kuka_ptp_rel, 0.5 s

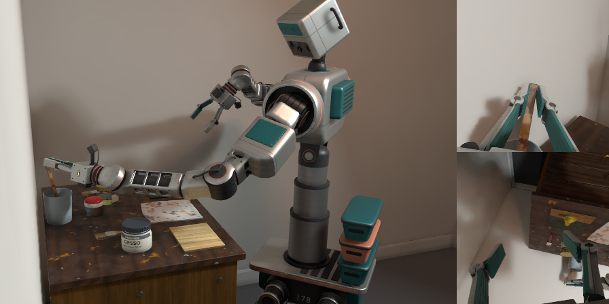R joints 78 19 -68 120 -164 110 171, 524 35 1101, 55 38 -75, -80 50 -34, 106. L joints 27 54 -18 66 7 11 -148, 766 663 1054, 99 4 9, 5 -98 -20, 15. Torso joints 324. Camera -426 1910 1547, 38 -89 -26, -91 -40 2

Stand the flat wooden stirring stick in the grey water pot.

L: PTP_REL {A1 -0.47, A2 -2.47, A3 0.97, A4 -3.05, A5 -2.15, A6 2.94, A7 -1.83}
L: GRIP(0.0)
